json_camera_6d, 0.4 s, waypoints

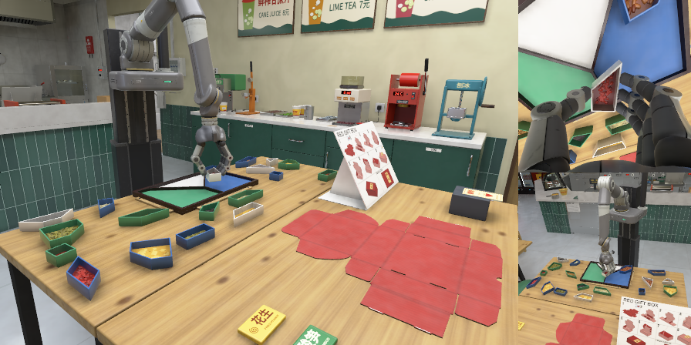R -183 -13 1287, 1 96 29, 91 -13 38, 44, tips 0 -35 176, 30 33 178, 0 33 178, -30 33 178. Base. Camera 448, 2 -96 -28
{"arm": {"position": [-0.183, -0.013, 1.287], "rotation": [-0.404, -0.256, 0.878, 0.915, -0.126, 0.384], "gripper": 0.044, "thumb": [0.000, -0.035, 0.176], "index": [0.030, 0.033, 0.178], "middle": [0.000, 0.033, 0.178], "ring": [-0.030, 0.033, 0.178]}, "base": [0.000, 0.000, 0.000]}

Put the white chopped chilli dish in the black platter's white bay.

{"arm": {"position": [-0.274, -0.026, 1.331], "rotation": [0.235, -0.265, 0.935, 0.972, 0.062, -0.227], "gripper": 0.029, "thumb": [0.000, -0.025, 0.174], "index": [0.030, 0.027, 0.177], "middle": [0.000, 0.027, 0.177], "ring": [-0.030, 0.027, 0.177]}, "base": [0.000, 0.000, 0.000]}
